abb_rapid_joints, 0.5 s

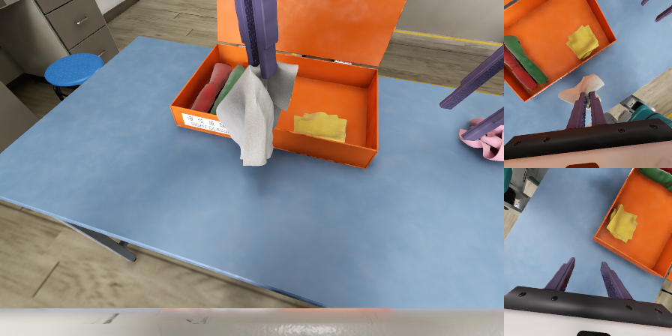R joints 106 71 -91 95 -72 96 -69, 447 -364 179, 3 24 -97, 100 8 5, 63. L joints 115 11 -89 74 -62 95 25, 456 -15 270, -4 -15 -99, -66 -73 14, 11. Torso joints 303. Base. Head 0 55. Camera 142 0 461, 57 0 -82, 0 -100 0
T_ROB_R: MoveAbsJ [105.6,71.0,-91.1,94.6,-71.6,95.6,-68.6], vmax, fine, tool0;
T_ROB_R: g_MoveTo 63.4;
T_ROB_L: MoveAbsJ [114.6,11.0,-88.7,74.0,-62.2,95.3,24.7], vmax, fine, tool0;
T_ROB_L: g_MoveTo 11.3;
Set_torso [302.9];
Set_base [0.0,0.0,0.0];
Set_head [0.0,54.9];

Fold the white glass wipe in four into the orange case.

T_ROB_R: MoveAbsJ [101.2,80.9,-88.1,103.8,-58.6,81.8,-59.4], vmax, fine, tool0;
T_ROB_R: g_MoveTo 69.4;
T_ROB_L: MoveAbsJ [114.3,11.0,-87.8,74.6,-62.2,95.2,22.2], vmax, fine, tool0;
T_ROB_L: g_MoveTo 5.6;
Set_base [0.0,-0.1,0.0];
